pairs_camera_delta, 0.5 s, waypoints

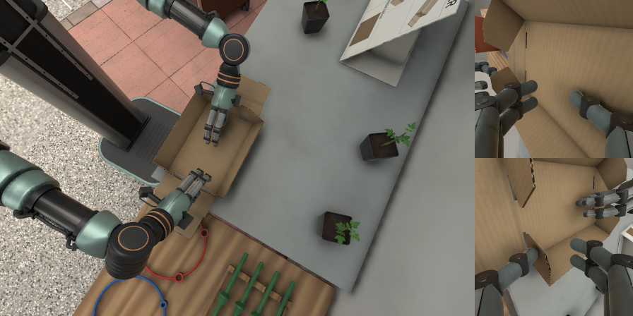R -95 70 606, 37 -36 86, 40 -77 -50, 40, tips 0 -29 146, 12 28 147, -12 28 147. L -62 -61 685, -25 86 45, 22 -40 89, 38, tips 0 27 144, 12 -28 146, -12 -28 147. Base. Camera 684, -1 -25 -97

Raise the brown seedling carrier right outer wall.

R: position x=-32 y=+13 z=-4 rotation rx=+0.5 ry=-0.6 rz=-3.0 grip=-22 thumb thumb_x=+0 thumb_y=+13 thumb_z=+0 index index_x=+0 index_y=-12 index_z=+0 middle middle_x=+0 middle_y=-13 middle_z=+0 | L: position x=+0 y=+1 z=+9 rotation rx=+0.1 ry=+0.0 rz=+0.1 grip=+24 thumb thumb_x=+0 thumb_y=+25 thumb_z=+2 index index_x=+0 index_y=+0 index_z=+0 middle middle_x=+0 middle_y=+0 middle_z=+0 | base forward=+0 left=+0 turn_left=+0.0
